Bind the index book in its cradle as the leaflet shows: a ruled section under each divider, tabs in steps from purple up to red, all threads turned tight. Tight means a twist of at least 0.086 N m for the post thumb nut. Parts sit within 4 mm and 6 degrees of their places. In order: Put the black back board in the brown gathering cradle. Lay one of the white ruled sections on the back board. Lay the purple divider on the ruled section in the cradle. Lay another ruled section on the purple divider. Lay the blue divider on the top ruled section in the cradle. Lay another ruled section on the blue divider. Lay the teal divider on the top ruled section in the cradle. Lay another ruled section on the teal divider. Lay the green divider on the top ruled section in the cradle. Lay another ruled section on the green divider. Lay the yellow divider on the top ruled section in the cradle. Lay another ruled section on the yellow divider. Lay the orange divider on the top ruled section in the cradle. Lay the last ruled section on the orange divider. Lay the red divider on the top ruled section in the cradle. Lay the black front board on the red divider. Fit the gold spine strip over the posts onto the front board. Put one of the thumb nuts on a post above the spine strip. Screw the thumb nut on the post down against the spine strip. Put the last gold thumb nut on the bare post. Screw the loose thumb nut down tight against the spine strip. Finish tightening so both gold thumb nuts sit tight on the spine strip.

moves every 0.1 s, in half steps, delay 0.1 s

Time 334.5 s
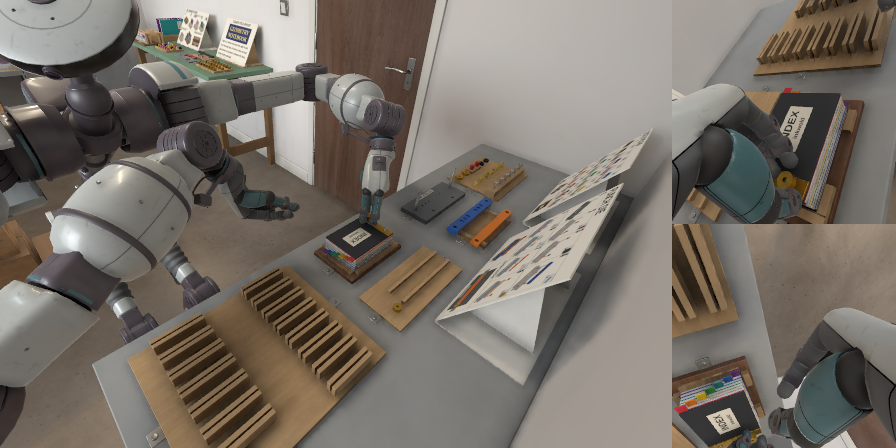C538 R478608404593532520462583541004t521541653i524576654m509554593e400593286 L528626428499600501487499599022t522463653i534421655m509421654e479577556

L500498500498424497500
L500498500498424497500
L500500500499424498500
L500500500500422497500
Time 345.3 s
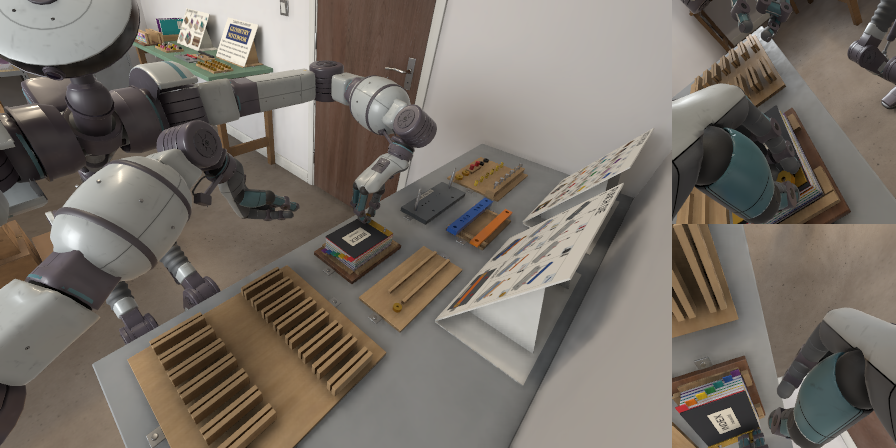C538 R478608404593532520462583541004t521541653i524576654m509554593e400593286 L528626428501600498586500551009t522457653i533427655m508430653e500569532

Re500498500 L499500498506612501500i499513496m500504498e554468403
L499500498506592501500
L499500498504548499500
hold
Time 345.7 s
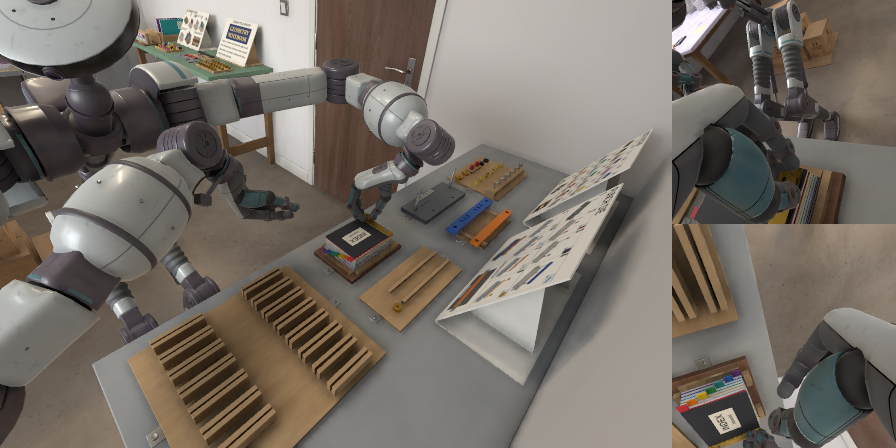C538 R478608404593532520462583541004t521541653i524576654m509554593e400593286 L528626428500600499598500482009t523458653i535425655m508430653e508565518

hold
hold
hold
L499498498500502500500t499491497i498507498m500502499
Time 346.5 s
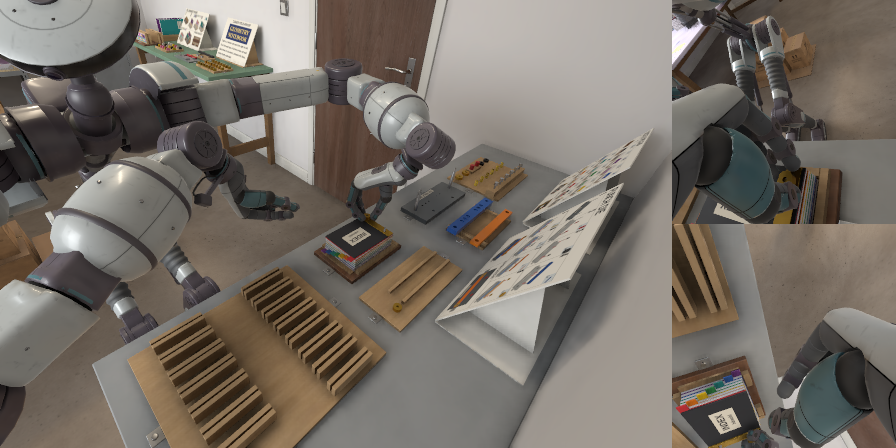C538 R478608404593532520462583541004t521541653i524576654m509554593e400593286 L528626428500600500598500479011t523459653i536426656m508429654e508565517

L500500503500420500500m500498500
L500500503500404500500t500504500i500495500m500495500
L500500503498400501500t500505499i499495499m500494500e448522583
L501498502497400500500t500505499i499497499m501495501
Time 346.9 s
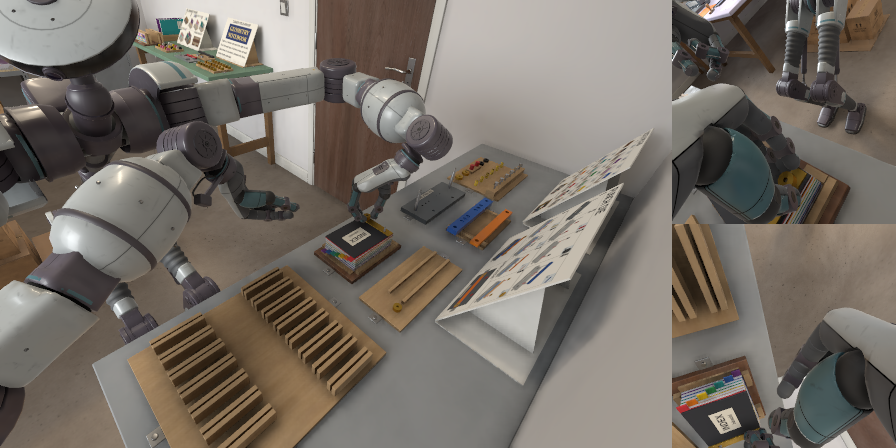C538 R478608404593532520462583541004t521541653i524576654m509554593e399593286 L527626428500600502593499537018t522462654i535422656m508425654e500568531

L501498502496400498500t500501500m501497501
L500500503497400500500i499501500
L500500503496400501500t500498500m500499500
L498498501494406499500
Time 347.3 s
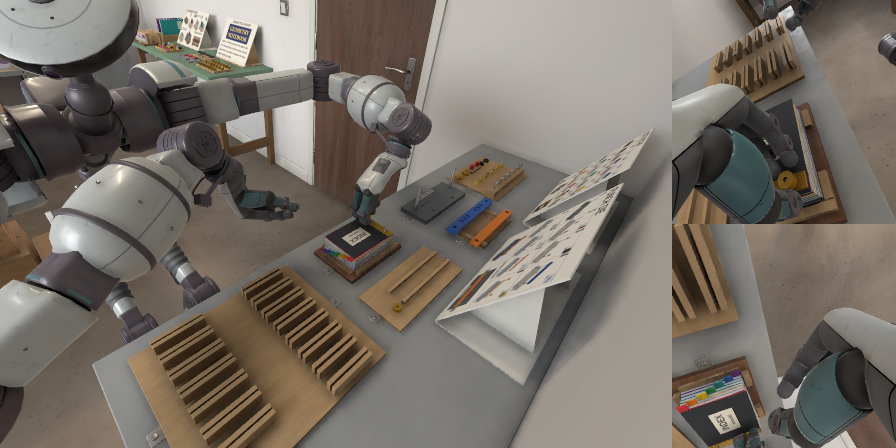C538 R478608404593532520462583541004t521541653i524576654m509554593e399593286 L528626428499600502543498590024t522465653i534420655m509421655e487574548

L500500500496414498500i500501500
L501500502496438498500t500496500i500504500
L500502500496470498500i500506500
L500502500499490498500i500506500
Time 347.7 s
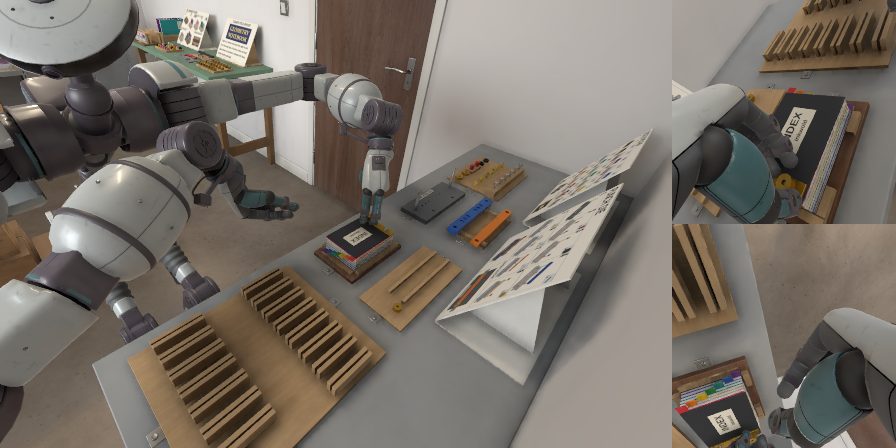C538 R478608404593532520462583541004t521541653i524576654m509554593e399593286 L527626428499600500491500600020t522462653i534423655m509421654e480576556

L500502500500500500500t500501500i500506500
Li500506500
L500500500499498498500i500506500
L500500500499498498500i500507499
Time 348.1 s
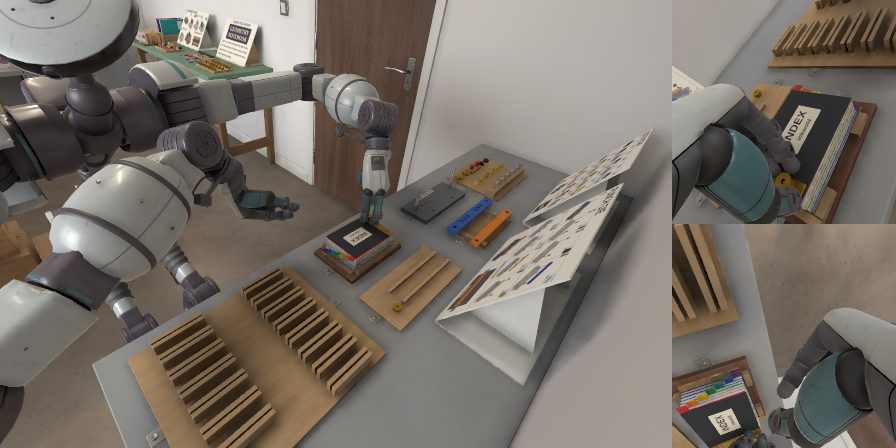C538 R478608404593532520462583541004t521541653i524576654m509554593e399593286 L527626428500600500489500599016t522462653i534430655m509421654e479577556

L500500500500502500500t500495499i499503499m500502500
L500500500500524500500t501489498i498504498m500505499
L501502502500556500500t500491498i499502498
L503502500501576502500
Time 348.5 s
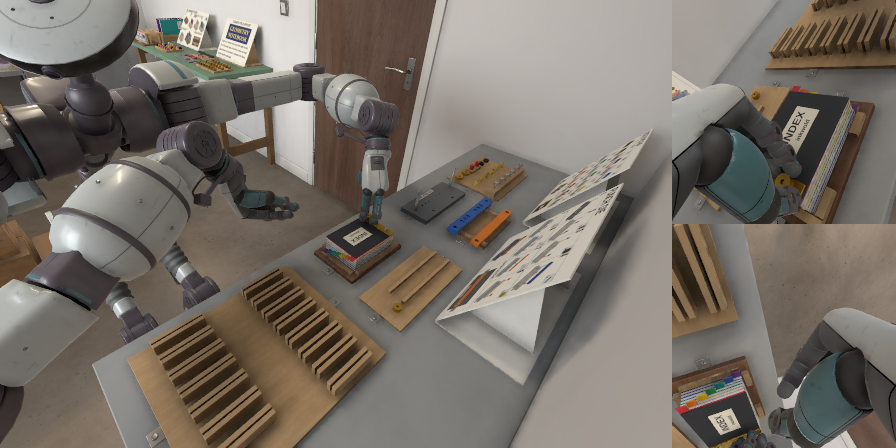C538 R478607404593532520462583541004t521541653i524576654m509554593e399593286 L527626428500600500502500600010t522459653i533433654m509424654e482576554

L503500498501588502500t500493498i499505498m500502499
Re501500502 L502500496501596502500t499492498i498506498m500503499e565468429
L502500496503600500500t498490497i498506498m500503498
L502498496503606500500t497488496m500503498
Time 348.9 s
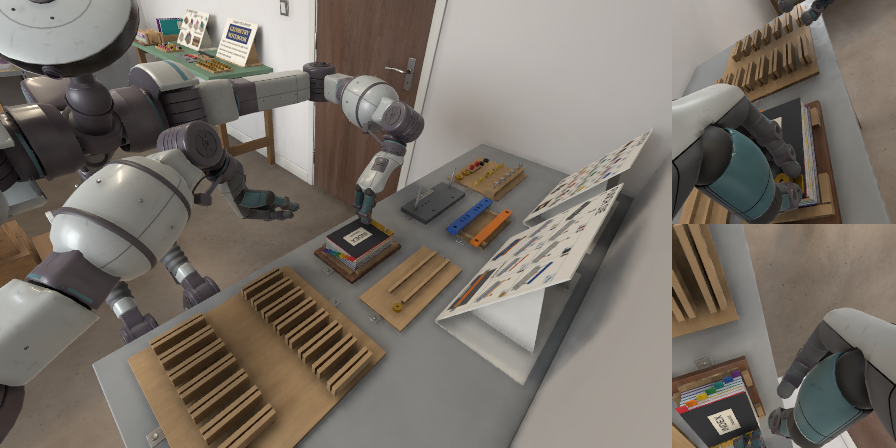C538 R478608404593532520462583541004t521541653i524576654m509554593e400593286 L527626429500600499561500579007t525457652i533435653m509426653e494571541

L503502493503602500500t497487496i499506498m499504498e562470407
L503500493503600500500t495488496
L501500494503600500500m500503499e549472409
L500502493503592500500t491490496i499504498
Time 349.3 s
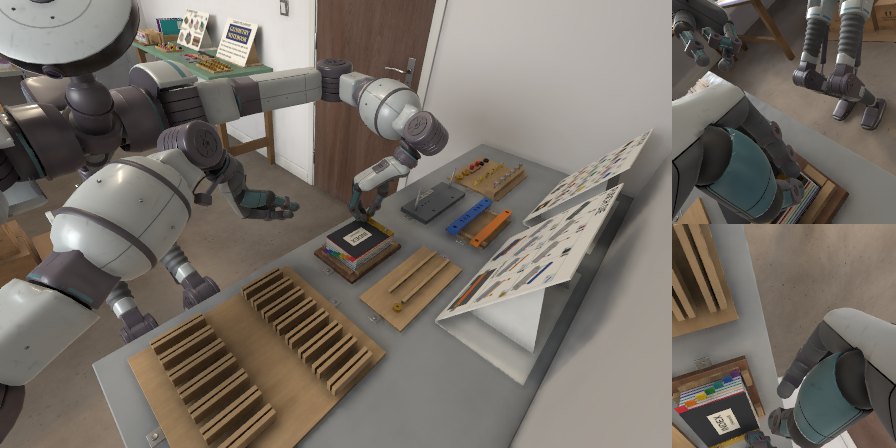C538 R478607404593532520462583541004t521541653i524576654m509554593e400592286 L528626429501600499597500523003t528455652i533437653m508426652e502567528

L500498490504556499500i500502499m500504499
L499498491504520499500t489491497
hold
hold
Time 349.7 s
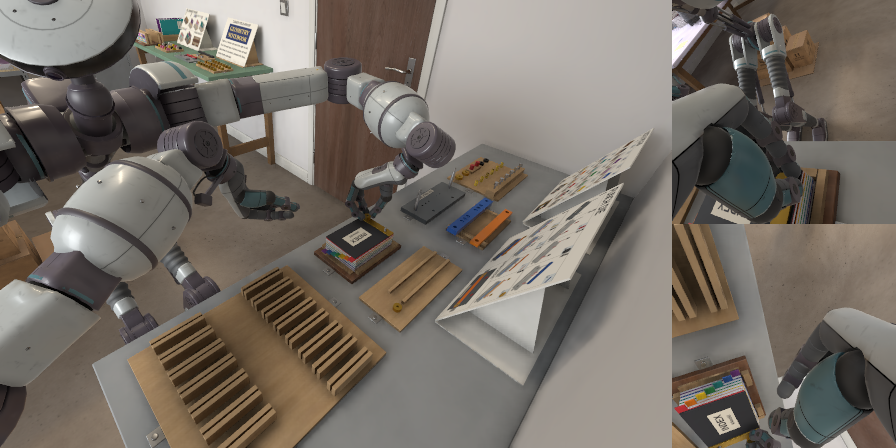C538 R478608404593532520462583541004t521541653i524576654m509554593e400593286 L528626429500600500598500481003t527454652i533436653m508426653e508564518

Lt493494498i499503499m500503499
Lt498498499i500501500m500501500
Lt500500499i500499500m500499500
Lt500501500
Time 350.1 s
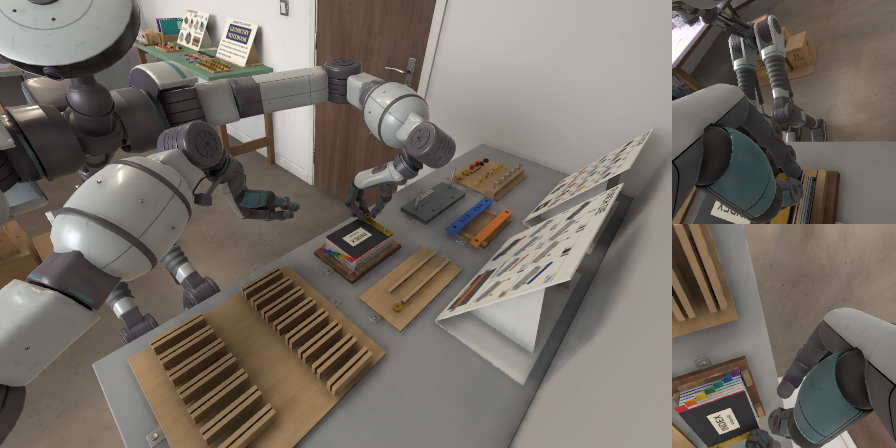C538 R478608404593532520462583541004t521541653i524576654m509554593e400593286 L528626429500600500598500480005t528456652i534435654m508426653e508564517

Li500499500m500499500
Lt498501500i500499500m500498500
Lt498503500i500497500m500496500
Lt496506500i500491500m500494500
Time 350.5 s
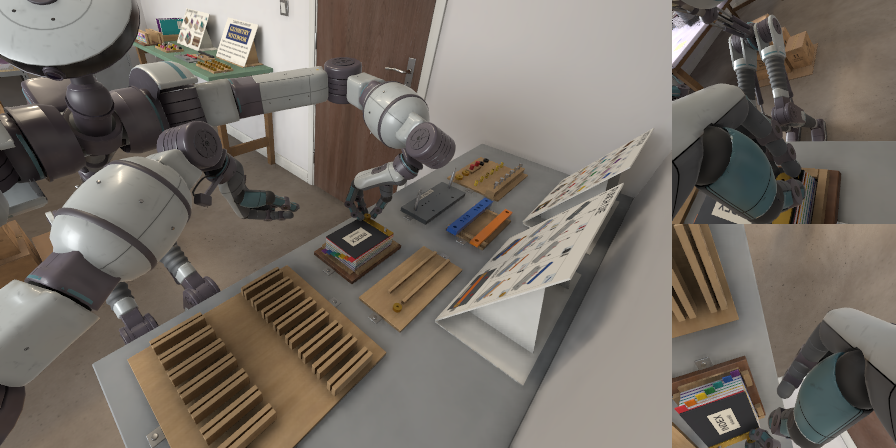C538 R478608404593532520462583541004t521541653i524576654m509554593e400593286 L528626428500600500598500480010t528458652i534432654m508424653e508564517

Lt493508500i500486500m500496501
Lt492507500i499486500
Lt496503501i500494501m501500501
Lt499499501
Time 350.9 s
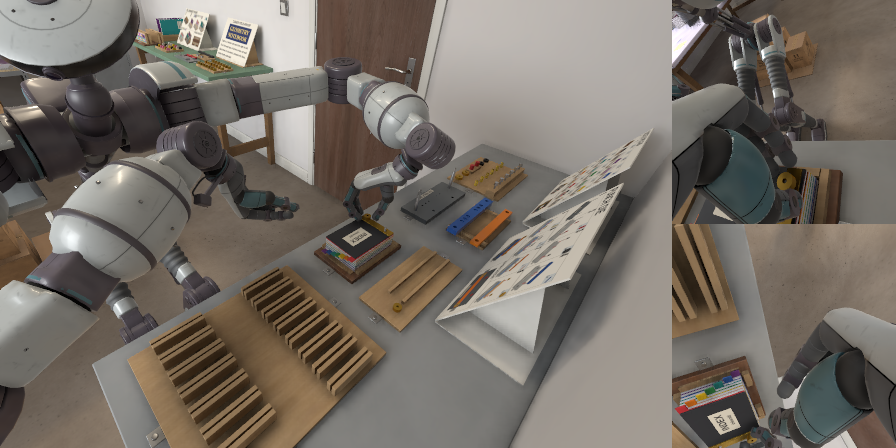C538 R478608404593532520462583541004t521541653i524576654m509554593e399593286 L528626428500600500598500480026t521466652i533419654m508419654e508564517

L500498500i500502501
hold
Li500501500
hold
L500500500500490500500
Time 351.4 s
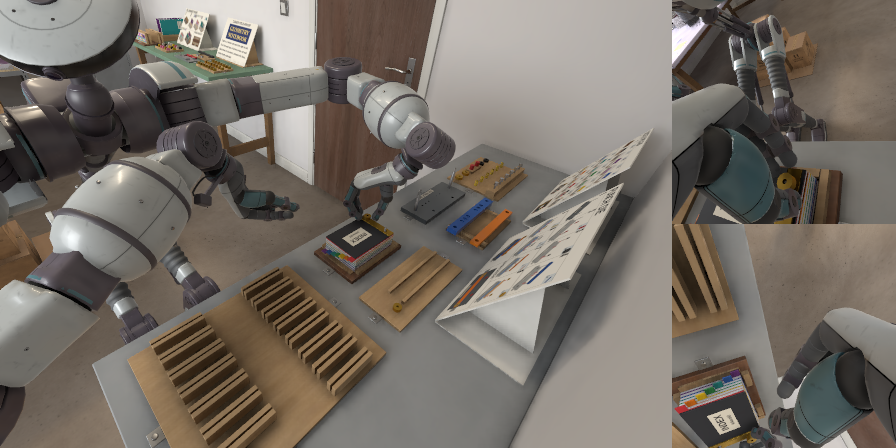C538 R478608404593532520462583541004t521541653i524576654m509554593e400593286 L528626428500600500598500480024t521464653i533420655m509420654e508564517

L497500500500454500500
L496500501500418500500e466512563
L498500504497402500500
L500498503497398500500
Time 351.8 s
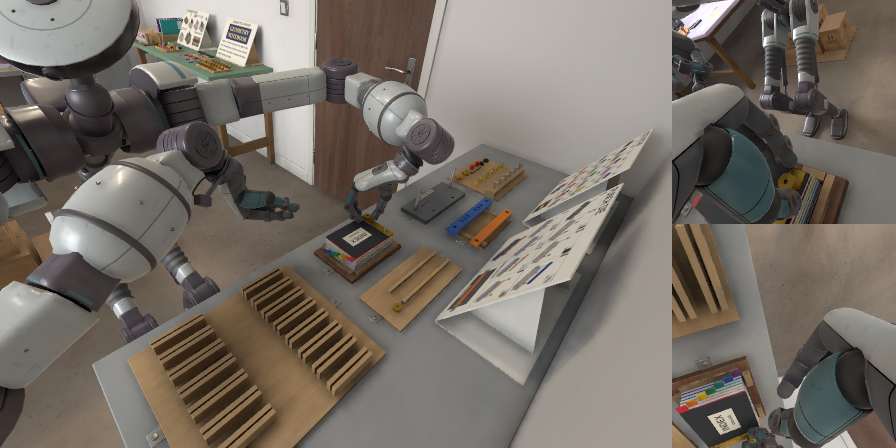C538 R478608404593532520462583541004t521541653i524576654m509554593e400593286 L527626428500600501598499522024t521464653i534420655m509420654e502566528

L500500500497398500500
L500500497496398501500
L500498500494400499500
L501498502496404498500
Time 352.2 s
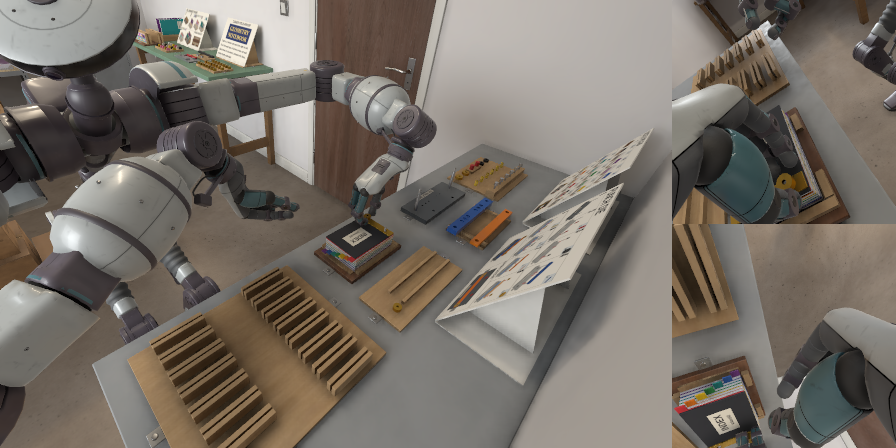C538 R478608404593532520462583541004t521541653i524576654m509554593e399593286 L527626427500600502556499583024t521464653i534420655m509420654e490573545

L501498502496410498500
L500498500496416498500
L502498499496436498500
L499498498496470498500
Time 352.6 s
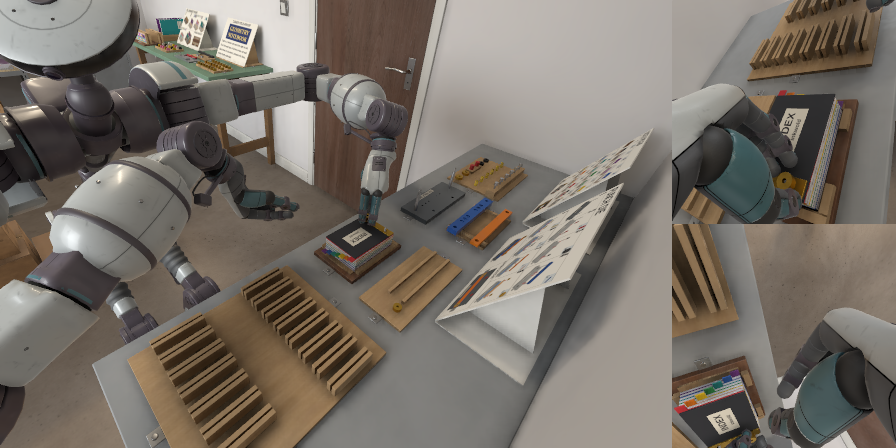C538 R478608404593532520462583541004t521541653i524576654m509554593e399593286 L527626428500600502500498600024t521464653i534420655m509420654e482576554

L500500500497492500500
hold
L500500500
L500502500496500501500t500496500i500504500m500503500
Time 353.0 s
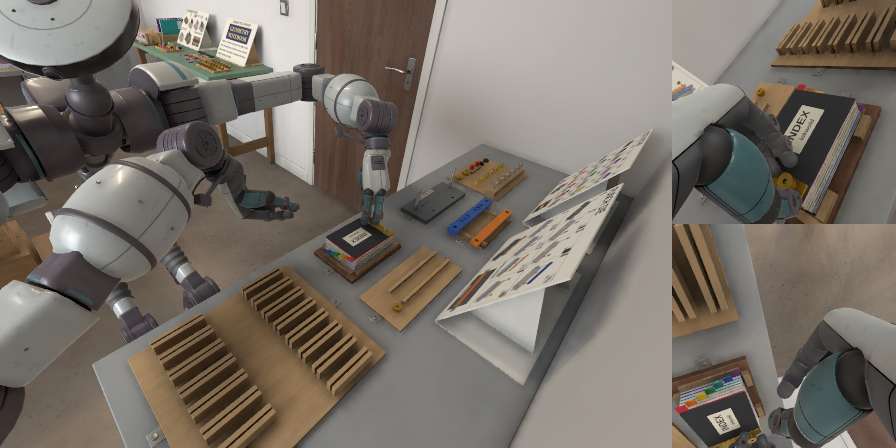C538 R478608404593532520462583541004t521541653i524576654m509554593e400593286 L527626428500600500487500599024t521464653i534420655m509420654e479577556

L501506502490500503500t500495500i500506500m500505500
L501506504491502504500t500495500
L500504503t500500499i500506500m500505500
L502504499500504500500t500502500i500506500m500505500
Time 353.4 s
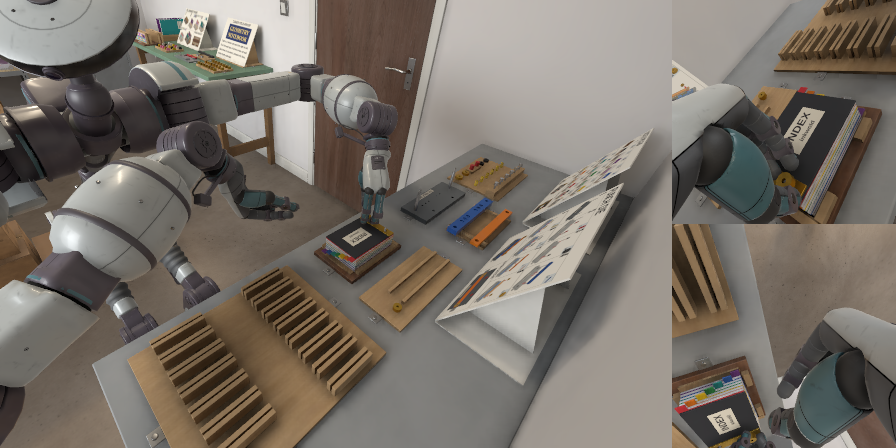C538 R478607404593532520462583541004t521541653i524576654m509554593e400593286 L527626428498600495487505599015t521460654i534426655m509424654e478578557

L500504497500502500500i500506500
Li500506499m500499500
Lt500498499i500502499m499500500
Lt501491498i499503499m499503499
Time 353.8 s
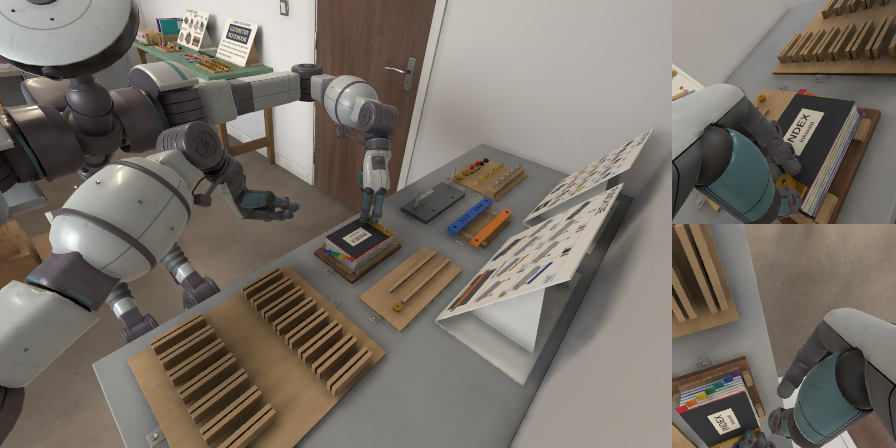C538 R478608404593532520462583541004t521541653i524576654m509554593e400593286 L527626427498600494488505599013t521463653i534432655m509427654e478578557

L501504502500514500500t502485496i498506498m499507498
L501506502500540500500t502481495i498508497m500509497
L502506499501556502500
L502506499501562502500i498508497m500508497
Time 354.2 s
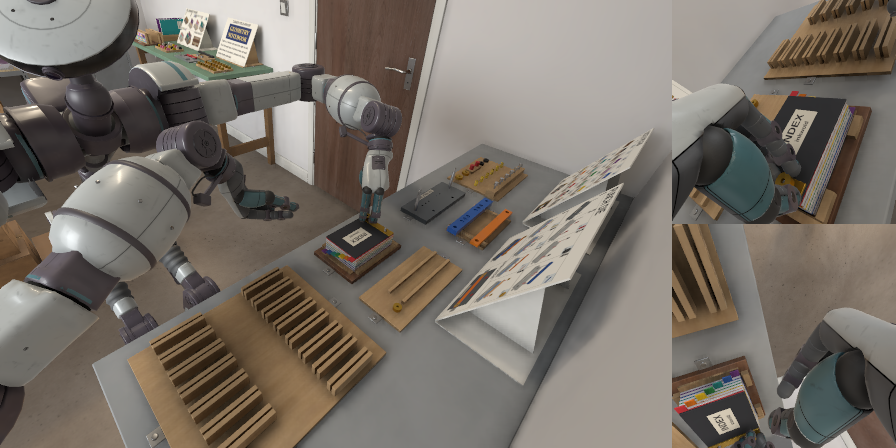C538 R478607404593532520463583541004t521541653i524576654m509554593e400593286 L527626428498600495507506600008t523459653i534433654m509429654e482576554

L499506498501562502500
L499504498501562502500t498483495m500506498
L499504498501550502500
hold
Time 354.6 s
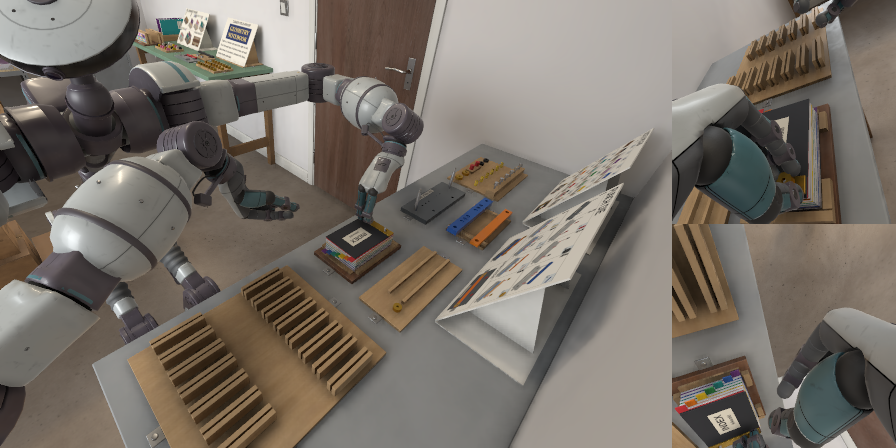C538 R478608404593532520462583541004t521541653i524576654m509554593e400593286 L527626428495600496550506587007t525459653i534431655m509432653e490574545

L497504500503508500500t495483494i498510496m500502499
hold
hold
L498504501500522500500
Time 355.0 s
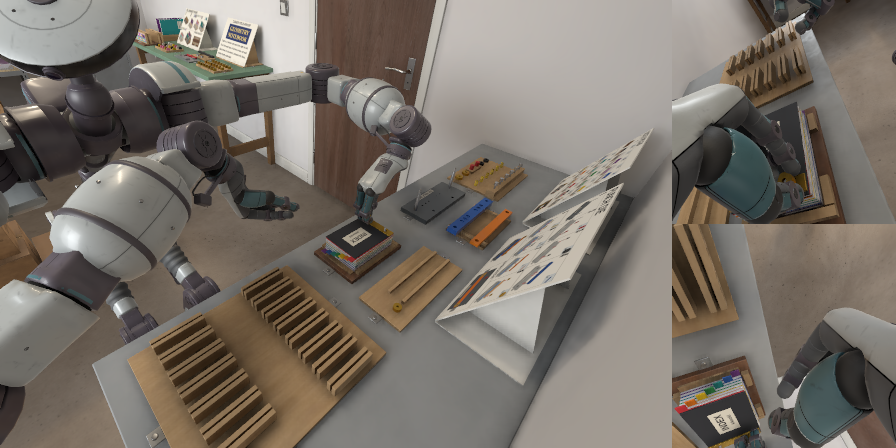C538 R478608404593532520462583541004t521541653i524576654m509554593e400593286 L527627428495600497555505583007t526459653i534431655m509433652e491574544

L498504501500544500500t494484495m500501500e531486464
L497504500501552502500
L499502498503548500500t492484495
L497502500503532500500
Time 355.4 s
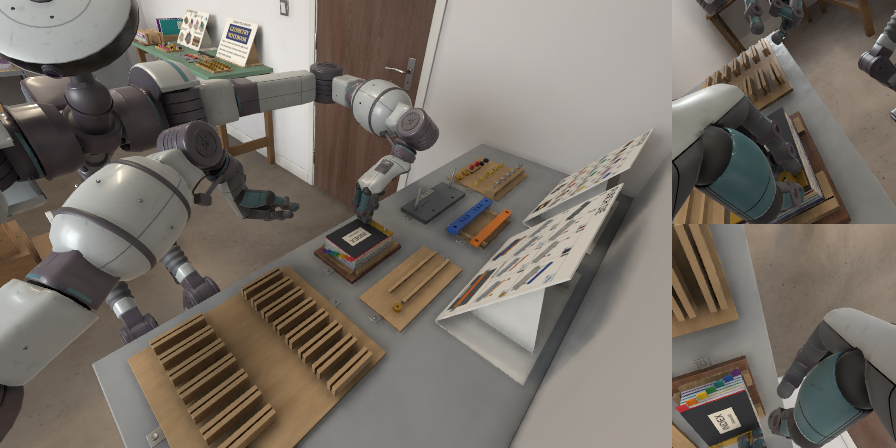C538 R478607404593532520463583541004t521541653i524576654m509554593e399592286 L527627428494600497573506568006t527459653i534431655m508434652e496572538

hold
Lt489484494i498512496m501499501
hold
L497502500500506500500
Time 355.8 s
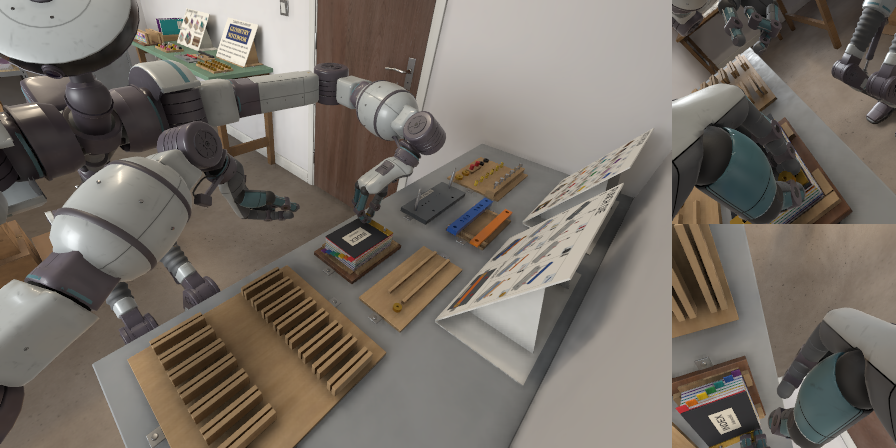C538 R478608404593532520462583541004t521541653i524576654m509554593e399592286 L528627428494600499582505558006t527459653i535430655m508434652e498571534

L496504501500524500500
L496504501500542500500e527488462
L496504501503552500500t500485495i497511496m501497501
L497504502503550500500
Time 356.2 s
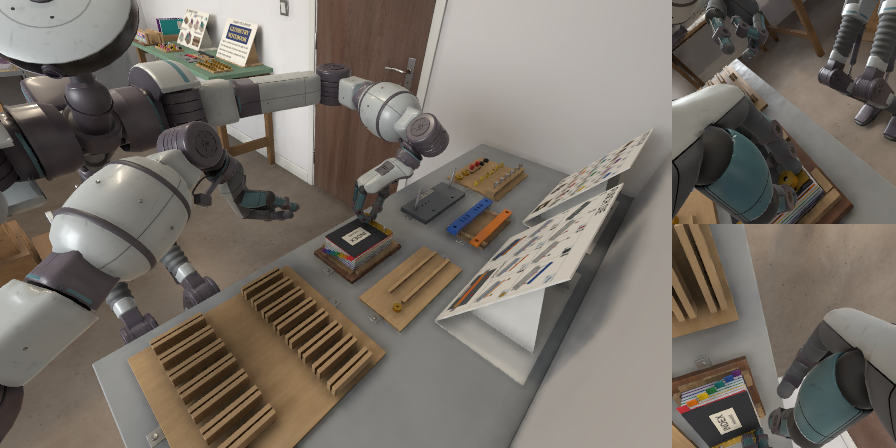C538 R478608404593532520462583541004t521541653i524576654m509554593e400593286 L527626428494600499591506540007t517459652i535429656m509434652e503570528

L498504501502532499500t506483495m500503498
L498504501502514499500
hold
hold
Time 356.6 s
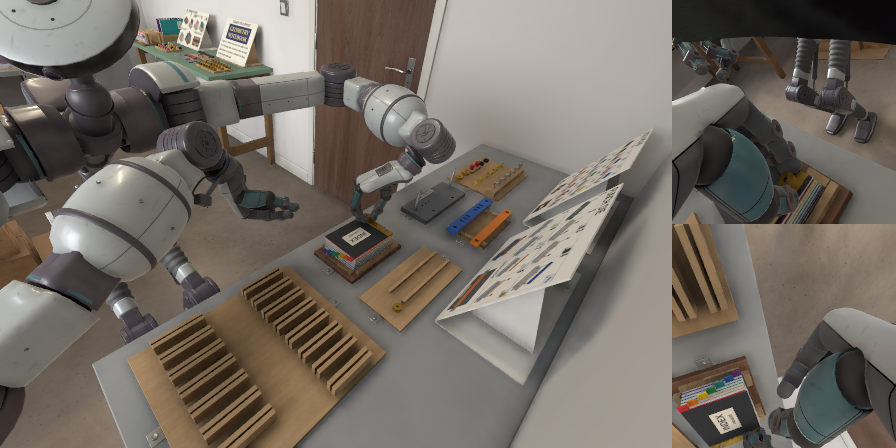C538 R478608404593532520462583541004t521541653i524576654m509554593e400593286 L527626428494600501597506523010t519461653i535428656m509433652e505569524

L500504503502524499500
L500504503502544499500
L500504503500552500500e519490462
L500504503500550500500
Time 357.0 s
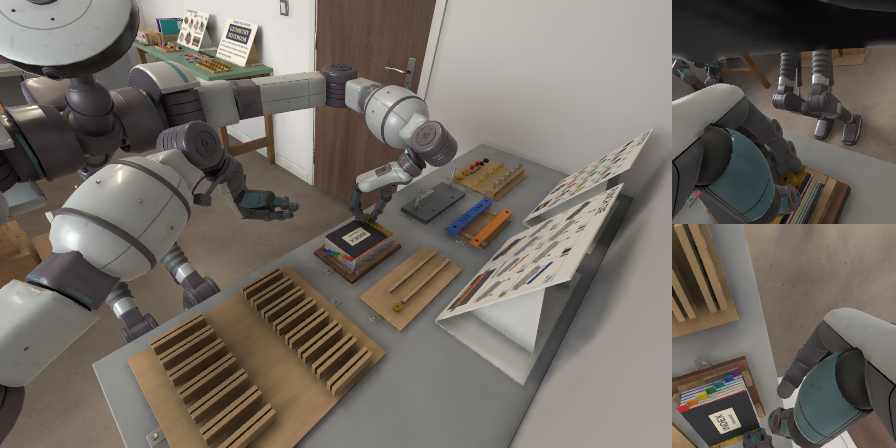C538 R478608404593532520462583541004t521541653i524576654m509554593e400593286 L527626428495600502600505503011t523461653i536427656m509434652e507568519

L500504503503534500500
hold
hold
Li496513495
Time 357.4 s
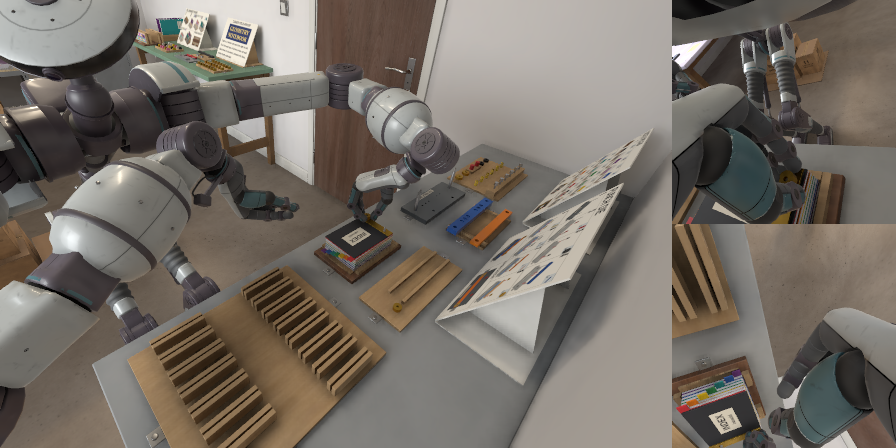C538 R478608404593532520462583541004t521541653i524576654m509554593e400593286 L527626428495600504599506485009t527461653i536428656m509435652e509568515

Lt496487496i497508496m500497500
Lt495496499i498499499m500490502
Lt495503500i499492500m501486503
L498502504t495504500i499492499m501486503
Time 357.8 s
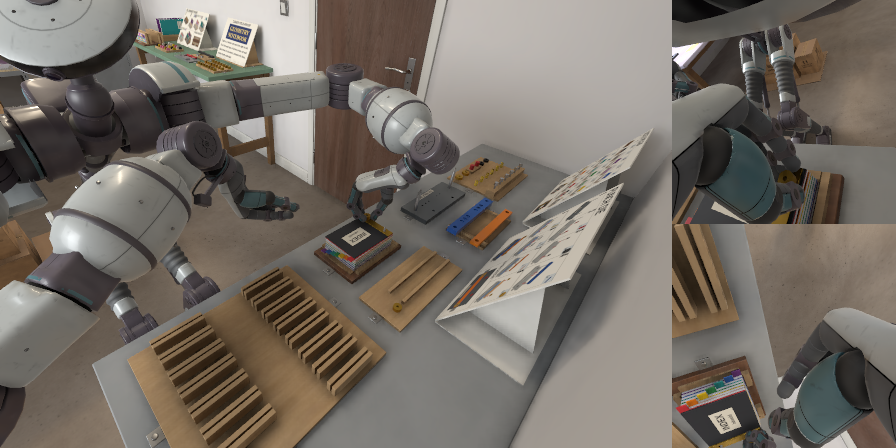C538 R478608404593532520462583541004t521541653i524576654m509554593e400593286 L527627428495600504599505484014t525460653i534426655m509426653e509568515

Lt495505500i499493499
Lt496504500i499498499m500497500
Lt496503500m499500500
Lm500501500
hold
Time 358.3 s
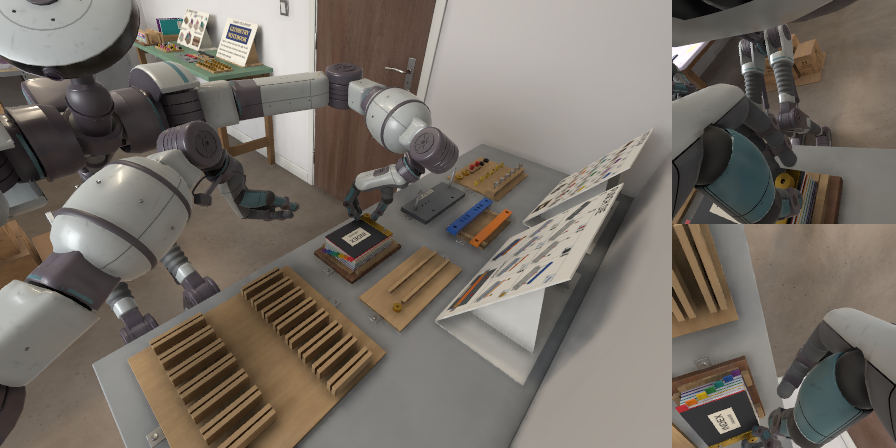C538 R478608404593532520462583541004t521541653i524576654m509554593e400593286 L527627429495600504599505484024t523464653i533419654m509419654e509568516

Lt496502500
hold
L500500497t495502501
hold
L499500498499494498500
L499498498495460493500t496500500
L497496500495422489500
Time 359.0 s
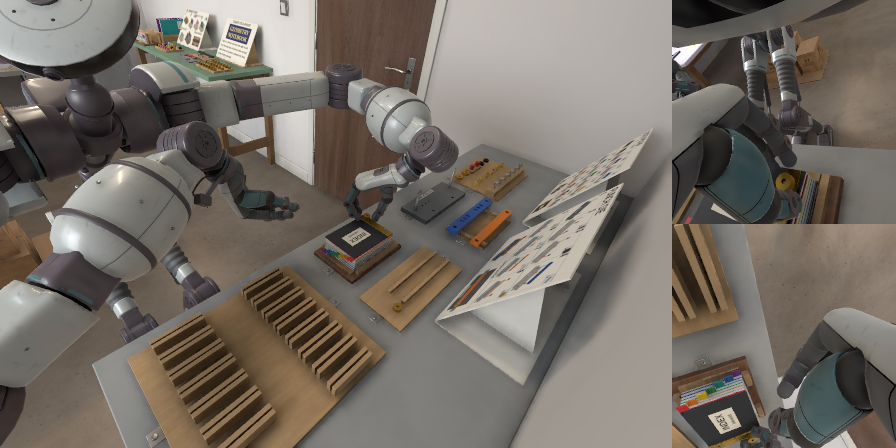C538 R478608404593532520462583541004t521541653i524576654m509554593e400593286 L527626428496600503599504490026t520466654i533420654m509420654e509568516

L498496501497404492500t499499499e452510588
L498498501496400498500t503499499
L500498500497400500500t504499500
L502500499497402500500t503499500
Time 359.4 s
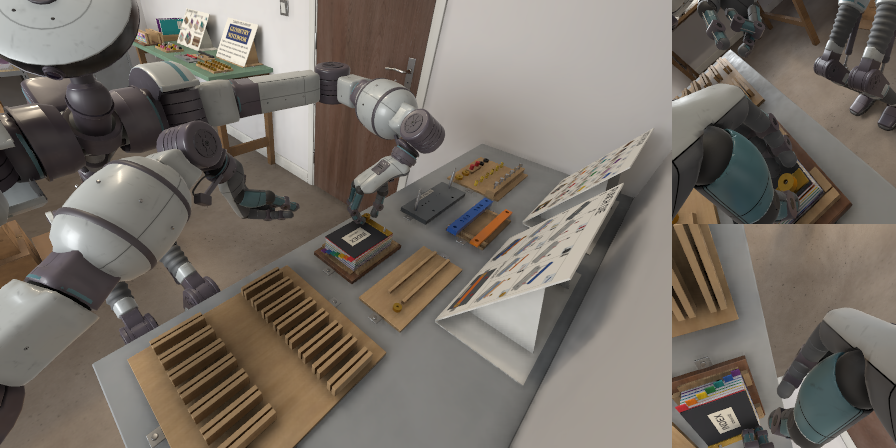C538 R478608404593532520462583541004t521541653i524576654m509554593e399593286 L527626428500600502576499564025t520465653i533420654m509420654e497571537

L502500499496402498500
L501498502496402498500
L500498503494408499500
L500498500494416499500
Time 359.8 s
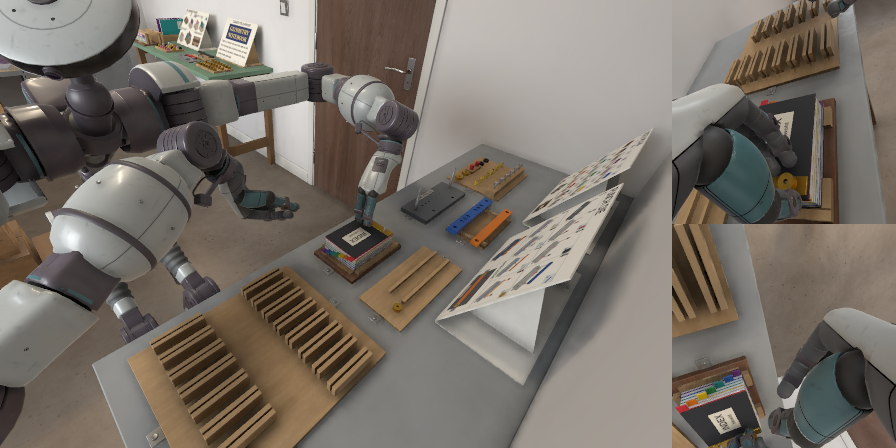C538 R478607404593532520462583541004t521541653i524576654m509554593e399593286 L527626428499600502515498599025t521464653i533420654m510418655e484575551

L502500499496438498500
L506500501498470497500m499505498
L507500503499490498500m498506498
Lm498508497
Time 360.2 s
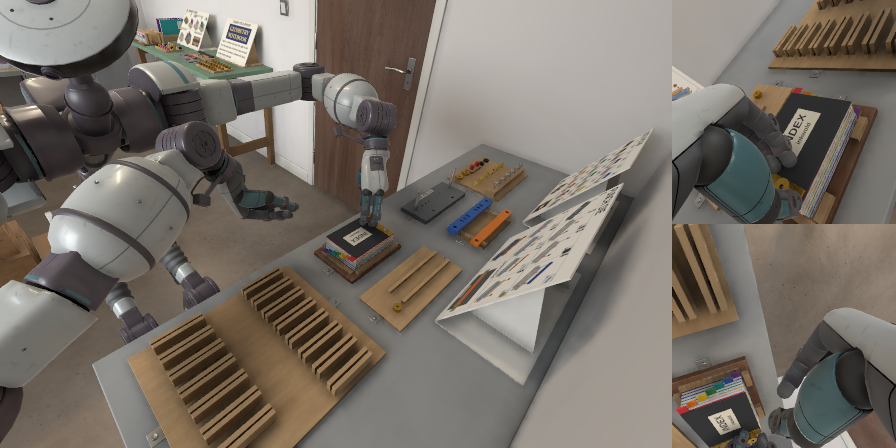C538 R477607404593532520463583541004t521541653i524576654m509554593e399593286 L526626427499600500488500599027t521464653i533420654m511415656e480576555

hold
L506502505497500500500i500503500m499504498
L506506505491498501500i500504500
L507508507491498501500i500504500
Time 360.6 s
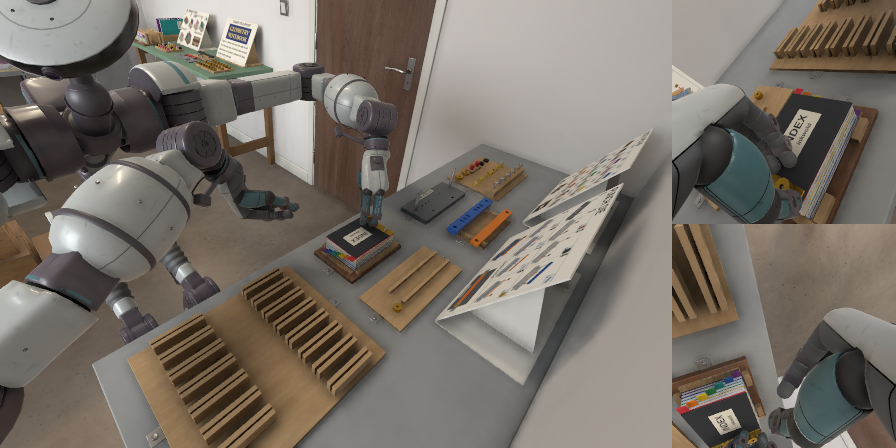C538 R478607404593532520463583541004t521541653i524576654m509554593e400593286 L527626427498600497487503599025t521465653i533422654m510415656e478577557

L506508505496502501500i500504500m499503499
Lt499502500i500504500
Li500504500
Li500504500
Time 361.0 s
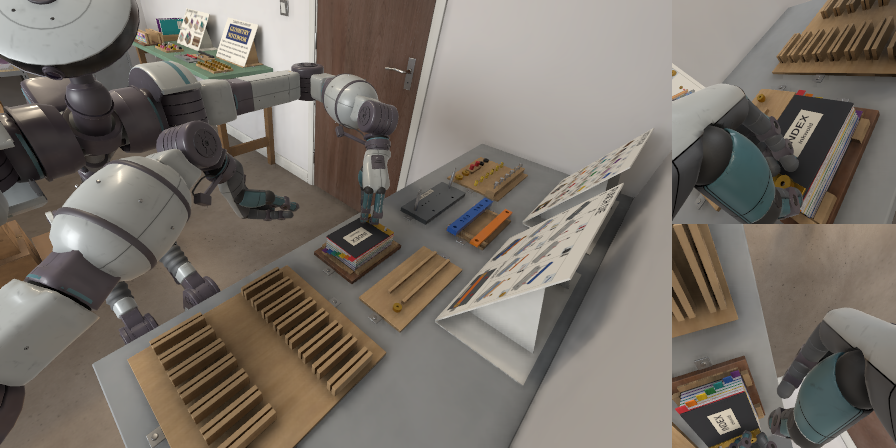C538 R478608404593532520462583541004t521541653i524576654m509554593e400593286 L527626428498600495488505599020t523463653i533427654m509419654e478577557

Li500505500
Lt498502501i500505500
Li500505500
Li500505500
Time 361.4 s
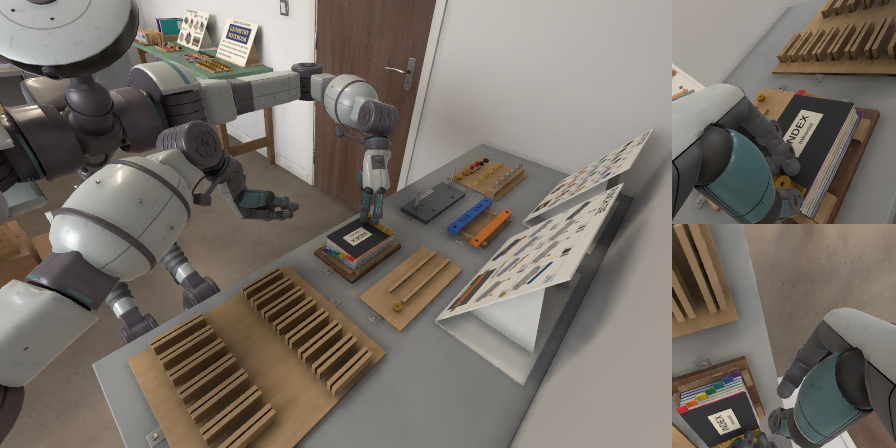C538 R478607404593532520463583541004t521541653i524576654m509554593e400593286 L527626428498600495488505599018t523463653i534432655m509419654e478577557

Lt499495499i499503499m500504499
L503508500500510500500t500488497i499505498m499507498
L503510500500534500500t500483495i498506497m499509497
L503510500498554501500
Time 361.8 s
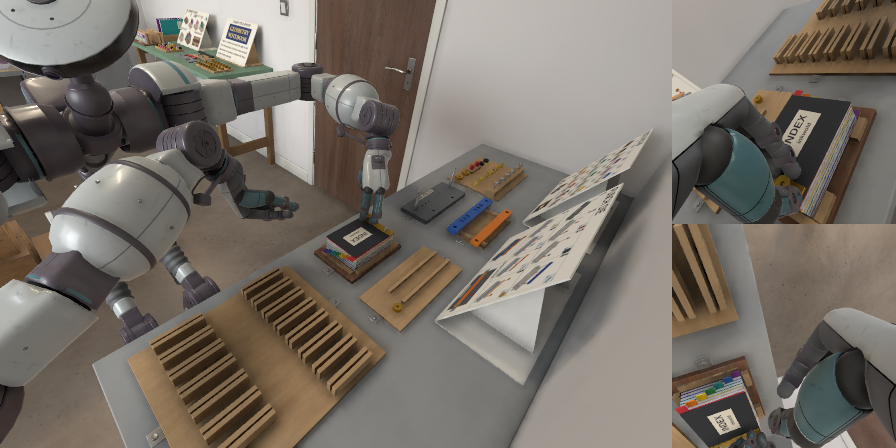C538 R477607404593532520463583541004t521541653i524576654m509554593e400593286 L527626428498600496499504600008t523459652i533436654m508425653e479576556

L503508498498562501500t500486497i499506498m500505499
L504508495500564500500t499488497
Re500502500 L504508495500564500500t497489497e549484451
L502508496500554500500t494490497
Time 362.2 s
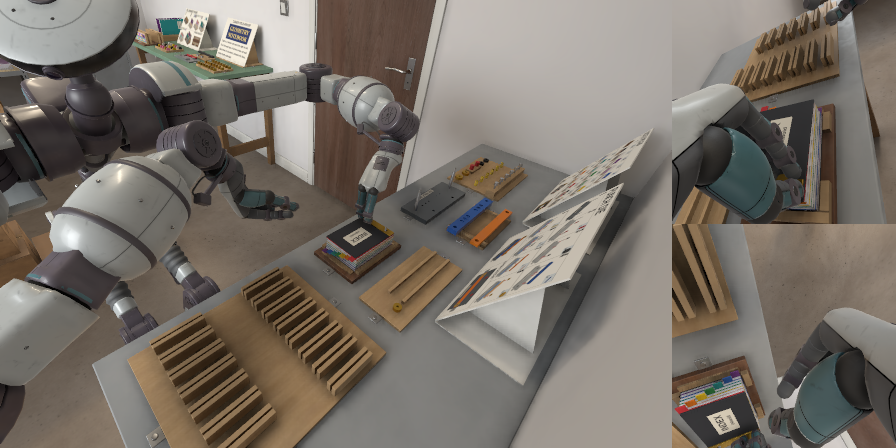C538 R478607404593532520463583541004t521541653i524576654m509554593e400593286 L527626428496600496542505591002t528455652i533438653m508427653e487575548

L504508495500534500500t495490497
L504508495501512502500
hold
hold
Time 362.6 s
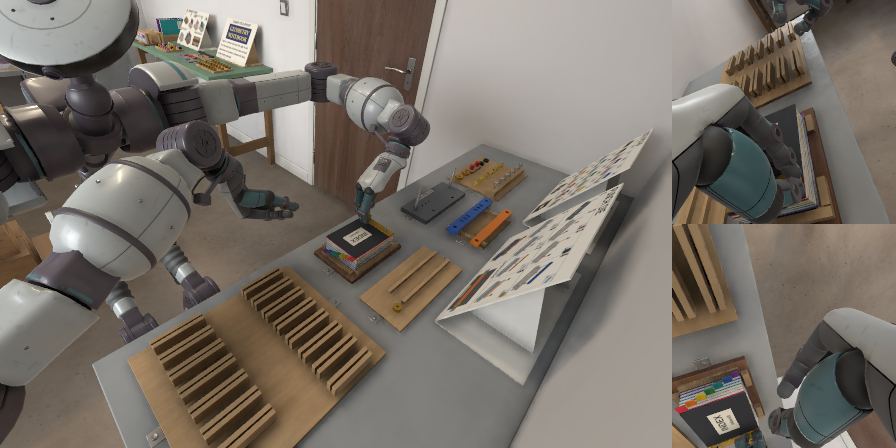C538 R477607404593532520463583541004t521541653i524576654m509554593e400593286 L527626428495600497555505584002t529455652i533438653m509427653e491573544

Lt497494498i499502499m500502499
L504506495t499499500i500501500m500501500
Lt500501500i500499500m500499500
hold
Lt499501500i500499500m500498500
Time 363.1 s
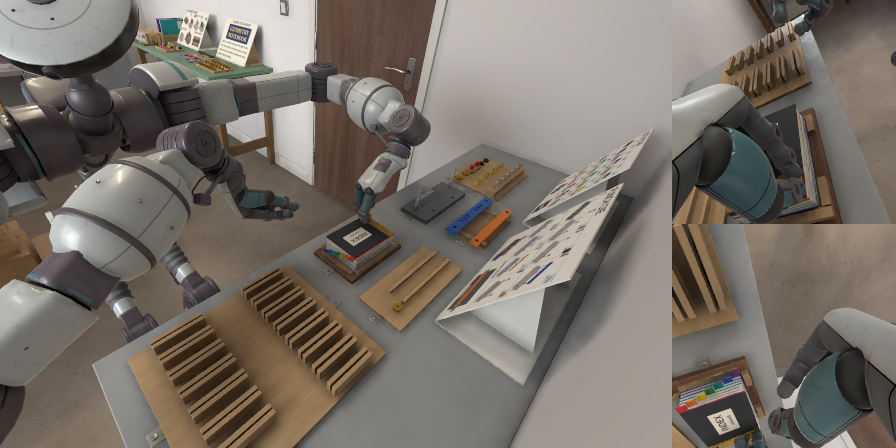C538 R478607404593532520463583541004t521541653i524576654m509554593e400593286 L527626428495600497555505584004t530456652i533437653m509427653e491573544

Lt498501500i500498500m500498500
Lt498504500i500495500m500496500
Lt494509501i501488500m500495501
Lt491511502i501485501
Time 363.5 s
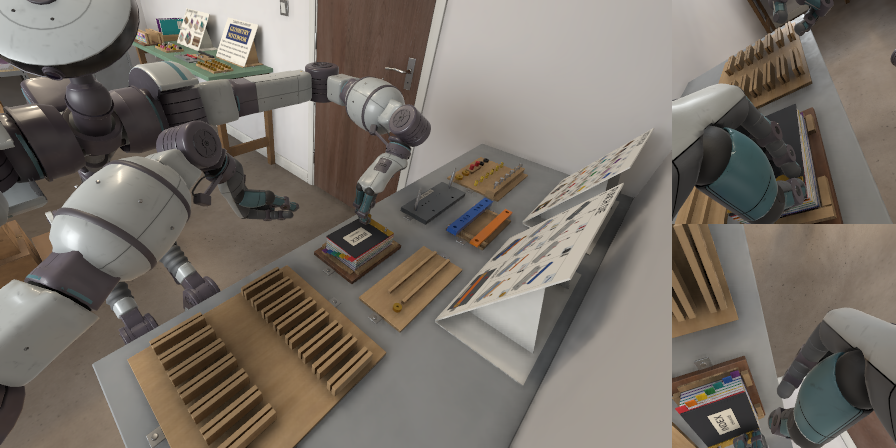C538 R478607404593532520463583541004t521541653i524576654m509554593e400593286 L527626428495600497555505584011t530459651i533432653m509423653e491573544

Lt489511502i500486501
Lt491508501i500493501m500499501
Lt498501501
Lt501496500i500501500
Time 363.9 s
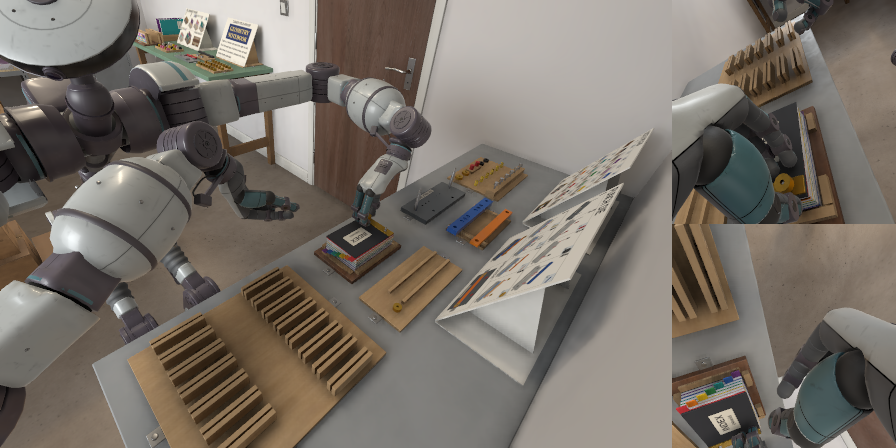C538 R478608404593532520462583541004t521541653i524576654m509554593e400593286 L527627428495600497555505583030t519470653i534419654m509420654e491573544

L500500500t503494500m501499501
hold
L500498500
L500498500502486499500
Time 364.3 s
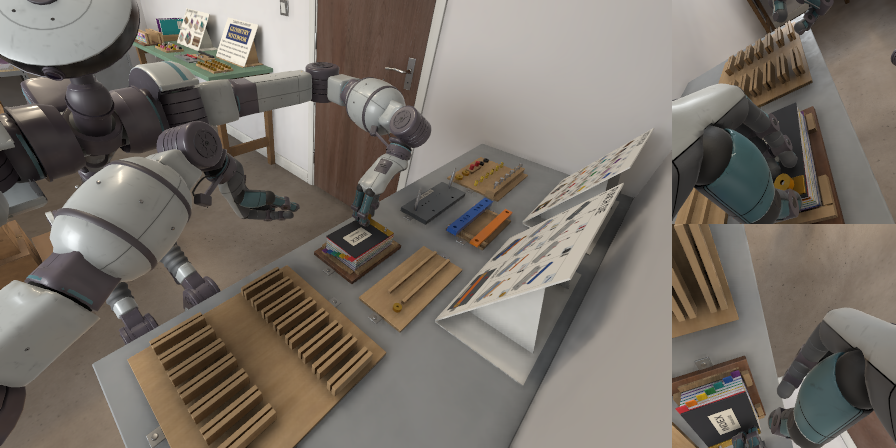C538 R478608404593532520462583541004t521541653i524576654m509554593e400593286 L527627428495600497555505583024t521465653i534420654m509420655e491573544

L499496498505454494500
L499494498507426490500
L497494500504418492500
L500496500500420497500
